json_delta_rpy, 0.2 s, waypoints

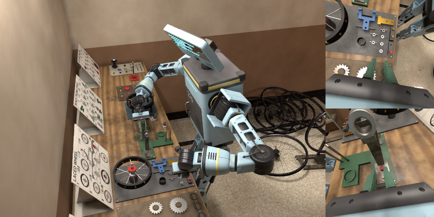R 384 -116 48, 0 75 -66, 100 -1 -1, 22. L 273 380 141, -6 -39 -92, -99 11 2, 23. Base. Camera 572 1213 1166, -19 -79 -58, -97 24 -1

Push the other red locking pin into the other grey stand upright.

{"right": {"position": {"x": -2.9, "y": -9.2, "z": 12.0}, "rotation": {"roll": 0.0, "pitch": 0.1, "yaw": 0.1}}, "left": {"position": {"x": -12.5, "y": -8.8, "z": -14.2}, "rotation": {"roll": -4.3, "pitch": 0.7, "yaw": -2.0}}}
